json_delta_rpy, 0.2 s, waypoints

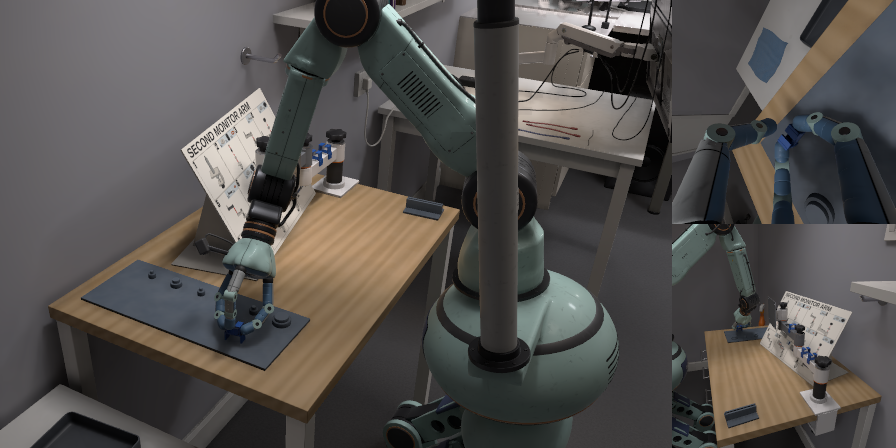R 324 259 825, -11 67 -73, 13 -72 -68, 24, tips 0 -18 144, 20 9 145, -19 8 145. Base. Camera -214 1012 1529, 37 -79 -48, -89 -45 5

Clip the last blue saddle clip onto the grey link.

{"arm": {"position": {"x": 13.4, "y": -49.2, "z": 80.0}, "grip": 0.03, "thumb": {"thumb_x": 0.0, "thumb_y": 1.7, "thumb_z": -0.9}, "index": {"index_x": -10.5, "index_y": -3.0, "index_z": -4.3}, "middle": {"middle_x": 11.1, "middle_y": -3.1, "middle_z": -4.4}}, "base": {"forward": -0.5, "left": -0.4, "turn_left": 0.0}}
